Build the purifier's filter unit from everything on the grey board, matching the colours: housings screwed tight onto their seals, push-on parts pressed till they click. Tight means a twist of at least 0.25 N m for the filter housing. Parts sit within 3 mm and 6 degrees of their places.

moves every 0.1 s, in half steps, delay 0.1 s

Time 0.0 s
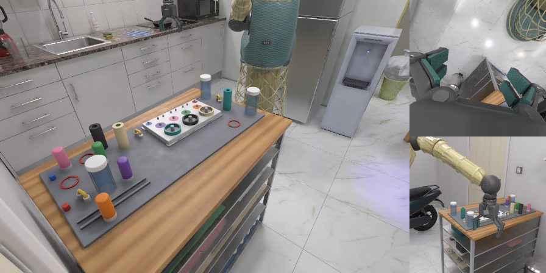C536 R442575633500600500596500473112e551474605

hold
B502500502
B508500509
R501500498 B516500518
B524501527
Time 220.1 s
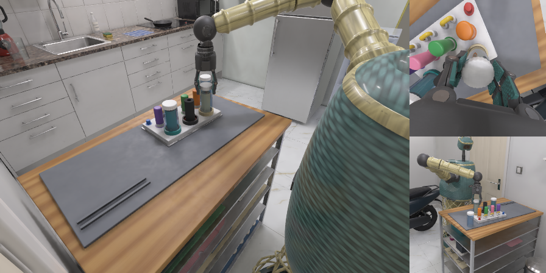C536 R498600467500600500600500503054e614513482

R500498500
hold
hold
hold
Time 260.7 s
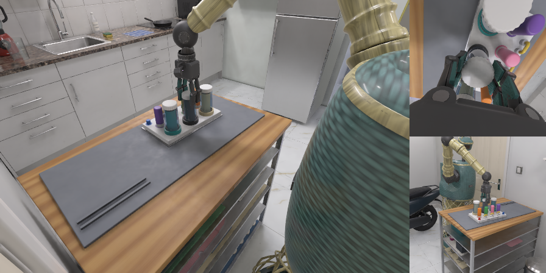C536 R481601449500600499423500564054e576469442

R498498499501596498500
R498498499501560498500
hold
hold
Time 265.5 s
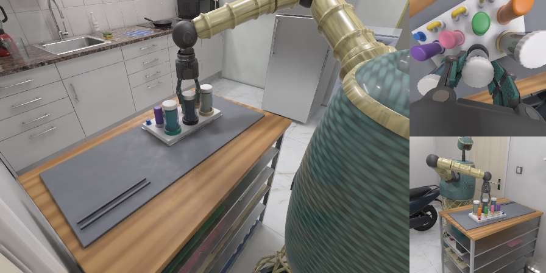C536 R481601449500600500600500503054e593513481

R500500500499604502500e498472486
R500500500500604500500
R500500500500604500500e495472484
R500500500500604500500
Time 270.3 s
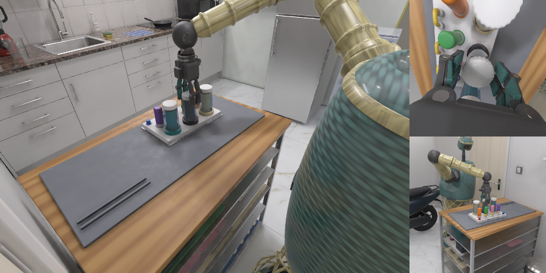C536 R481601449500600500574500432066e592505477

R501500498500396500500
R501500498500396500500e504534518
R500500500500396500500
R500500500500396500500e502530514
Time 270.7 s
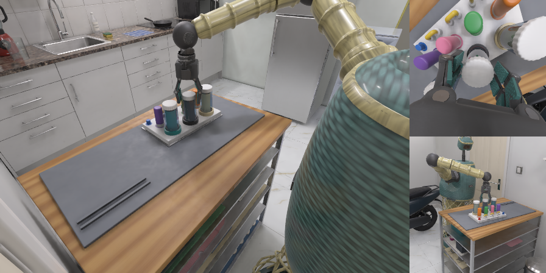C536 R481601449499600500600501506066e593512481

R498500499502396501500
R499500497502396501500e502524510
R501500498500396500500
R501500498500396500500e499530511
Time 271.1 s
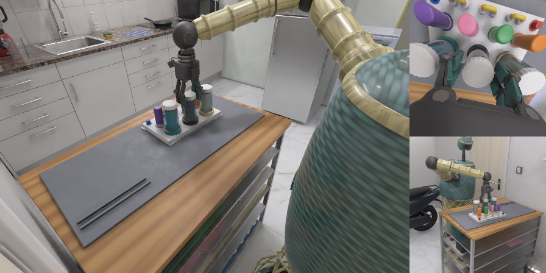C536 R481601449500600500566500575066e594517483

R498498499500398500480
R500500500500430500500
R500500500500478500500
R501500498500532500500e499494497
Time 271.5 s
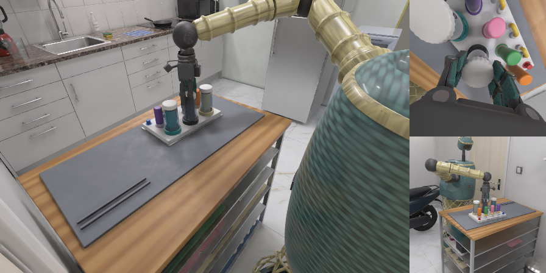C536 R481601449500600499512501599055e594522485

R501500498500574500500e498488495
R501500498500596500500
R501500498500602500500e496476489
R501500498500602500500
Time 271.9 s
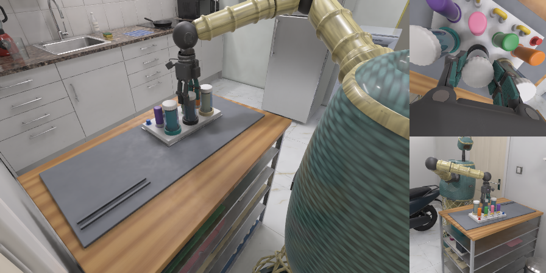C536 R481601449499600500563501578054e594519484

R501500498500602500500e496478489
R501500498500602500500
R499500497500602500500e495476488
R499500497498602499500
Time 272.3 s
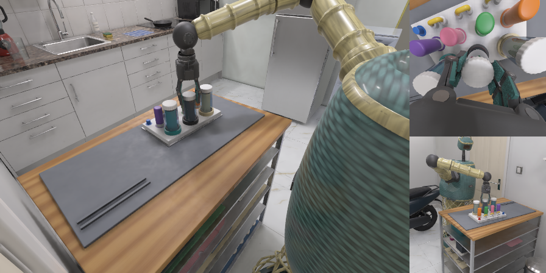C536 R481601449500600500599500512054e593513482

R498500499498600499500e496472487
R500500500500600500500
R500500500500602500500e495472484
R498500499500602500500
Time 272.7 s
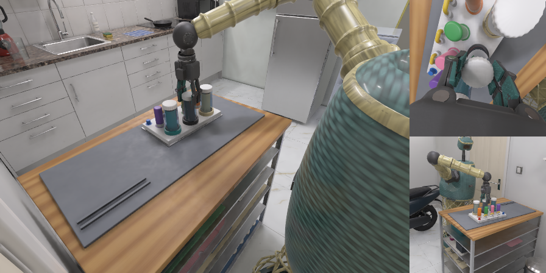C536 R481602449500600500580500440054e592507478

R498500499500602500500e490466479
R498500499500602500500
R498500499500602500500e490464475
R498500499500600500500
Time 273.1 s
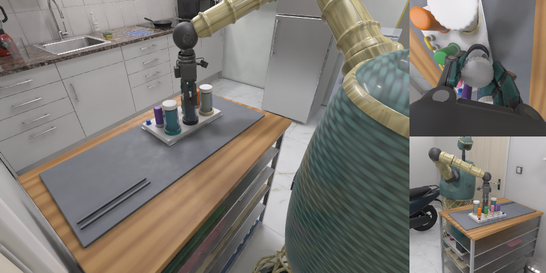C536 R481602449500600500515500401054e591500474

R498500499498602499500e488462471
R498500499498602499500
R498500499500600500500e485460468
R500500500500602500500
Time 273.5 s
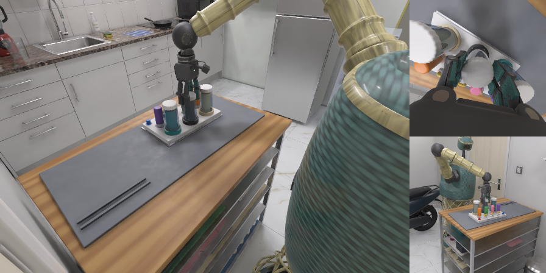C536 R481602449500600500442500418055e588491467

R500500500500602500500e482454457
R500500500500584500500
R500500500500560500500
R500500500500546500500e490478479
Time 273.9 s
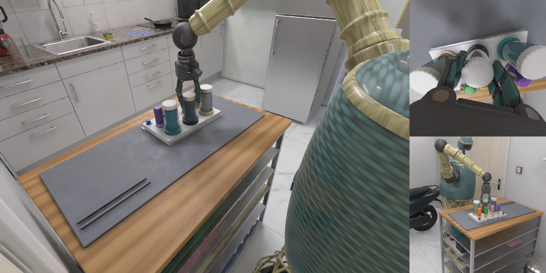C536 R481602449500600500404500473054e584482459

R500500500500544500500
R500500500500542500500
R500500500500542500500e489482477
R500500500502544501500
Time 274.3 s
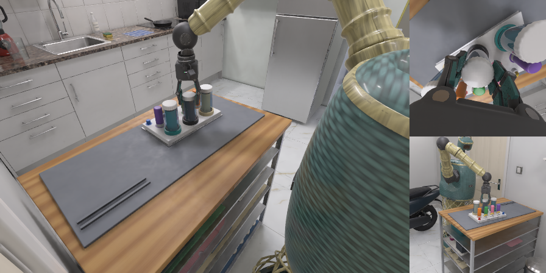C536 R481602449500600499400500505054e581477454

R500500500500500500500
hold
hold
hold
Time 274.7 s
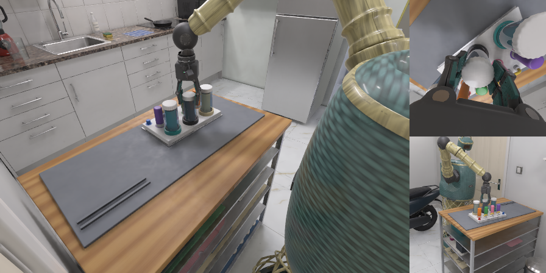C536 R481602449500600500400500510054e581476452

hold
hold
R500500500500502500500
R500500500500506500500
R500500500500510500500
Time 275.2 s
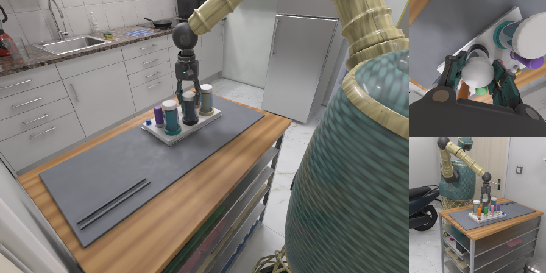C536 R481602449500600500400500510054e581476452

R500500500500510500500
R500500500500508500500
Re501502503
hold
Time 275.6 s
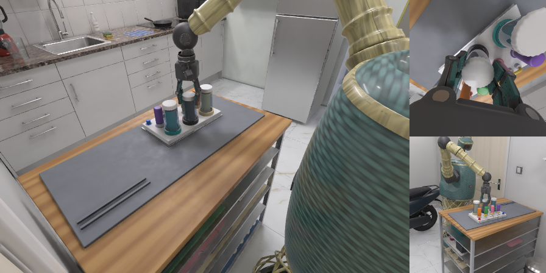C536 R481602449500600500401500514054e580475451

hold
R500498500500500500500
R501496498500496500510
hold
hold
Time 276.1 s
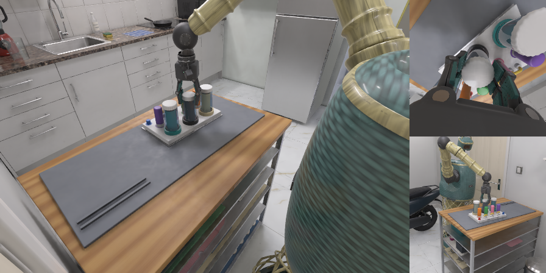C536 R481602449500600499401500514055e581476452

hold
R498498499
R498488499500502500500
R500472500500504500500
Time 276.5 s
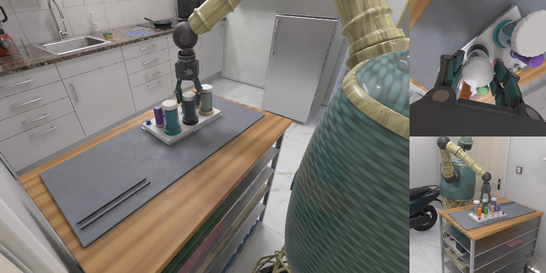C536 R481602449500600499401500513064e581476452

R505448496500500500500e526486493
R508430488500494500540e539482493
R518420478500480500540e549482491
R527420464501468498540e557484493
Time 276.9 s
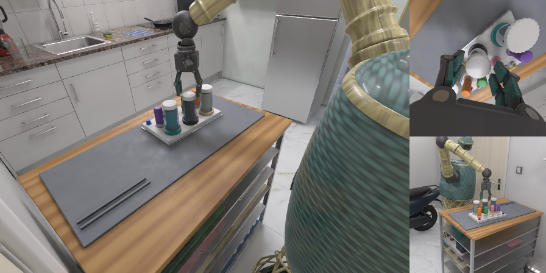C536 R482591448500600499401500512065e586473450

R532430460501462498531e555490497
R532440460500462500500e551494501
R527460464500468500500e538498504
R522474471501472498500
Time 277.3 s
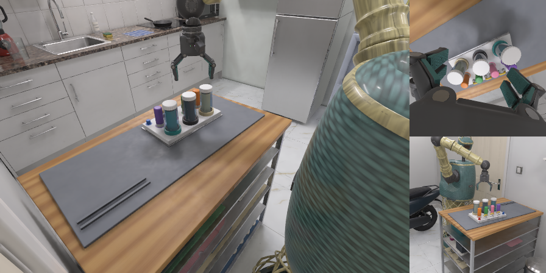C536 R488576440500600500401500486112e599470449

R515494479499480497500
R508506488498490499500
R503508495498496499500
R501504498
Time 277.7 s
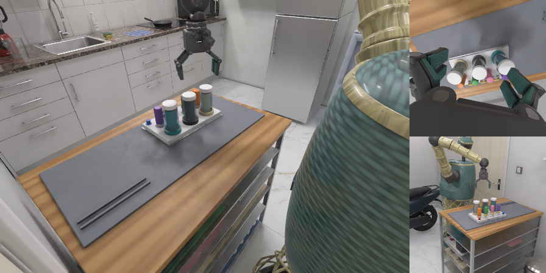C536 R492573435500600500404500471112e602470450

hold
hold
hold
hold
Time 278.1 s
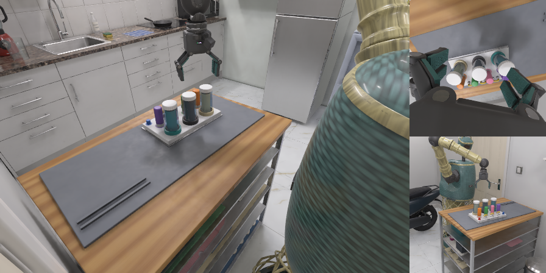C536 R492574435500600500404500471112e602470450

hold
hold
hold
hold
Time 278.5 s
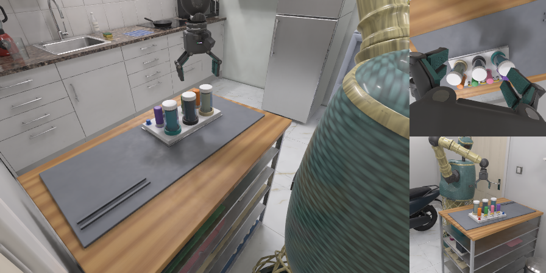C536 R492574435500600500404500471112e602470450

hold
hold
hold
hold
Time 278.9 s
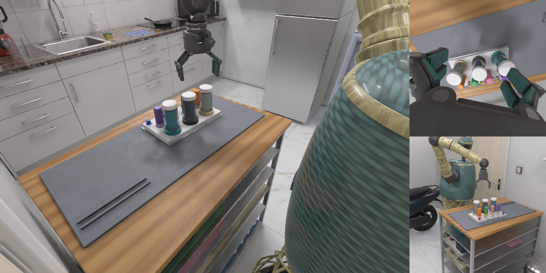C536 R492574435500600500404500471112e602470450

done
